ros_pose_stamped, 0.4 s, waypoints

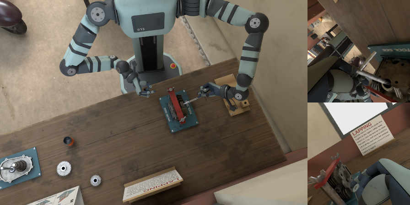R 378 -15 101, 28 94 -17, 96 -29 -1, 0, tips 17 37 67, 15 40 104, 5 37 62, -8 34 55. L 443 196 139, 18 -94 -28, 88 3 47, 0, tips 12 -52 97, 18 -35 102, 4 -24 94, -9 -37 46. Base. Camera 834 -45 1335, -31 2 -95, 13 99 -2
right_pose: {position: {x: 0.3779, y: -0.0150, z: 0.1006}, orientation: {x: -0.616, y: -0.453, z: -0.514, w: 0.389}}
right_gripper: {position: 0.0000}
right_thumb: {thumb_x: 0.0174, thumb_y: 0.0372, thumb_z: 0.0673}
right_index: {index_x: 0.0147, index_y: 0.0401, index_z: 0.1042}
right_middle: {middle_x: 0.0051, middle_y: 0.0368, middle_z: 0.0621}
right_ring: {ring_x: -0.0081, ring_y: 0.0341, ring_z: 0.0553}
left_pose: {position: {x: 0.4430, y: 0.1959, z: 0.1392}, orientation: {x: 0.650, y: 0.467, z: -0.252, w: 0.544}}
left_gripper: {position: 0.0000}
left_thumb: {thumb_x: 0.0123, thumb_y: -0.0517, thumb_z: 0.0968}
left_index: {index_x: 0.0181, index_y: -0.0349, index_z: 0.1024}
left_middle: {middle_x: 0.0035, middle_y: -0.0239, middle_z: 0.0942}
left_ring: {ring_x: -0.0086, ring_y: -0.0368, ring_z: 0.0464}
base: {forward: 0.0000, left: 0.0000, turn_left: 0.000}

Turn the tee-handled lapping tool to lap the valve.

right_pose: {position: {x: 0.3782, y: -0.0134, z: 0.1006}, orientation: {x: -0.616, y: -0.453, z: -0.514, w: 0.389}}
right_thumb: {thumb_x: 0.0178, thumb_y: 0.0370, thumb_z: 0.0675}
right_index: {index_x: 0.0149, index_y: 0.0395, index_z: 0.1040}
right_middle: {middle_x: 0.0052, middle_y: 0.0368, middle_z: 0.0620}
right_ring: {ring_x: -0.0081, ring_y: 0.0341, ring_z: 0.0552}
left_pose: {position: {x: 0.4356, y: 0.1982, z: 0.1382}, orientation: {x: 0.674, y: 0.429, z: -0.214, w: 0.561}}
left_thumb: {thumb_x: 0.0186, thumb_y: -0.0711, thumb_z: 0.0817}
left_index: {index_x: 0.0141, index_y: -0.0212, index_z: 0.0940}
left_middle: {middle_x: 0.0033, middle_y: -0.0234, middle_z: 0.0938}
left_ring: {ring_x: -0.0085, ring_y: -0.0363, ring_z: 0.0467}
base: {forward: -0.0001, left: 0.0001, turn_left: 0.000}
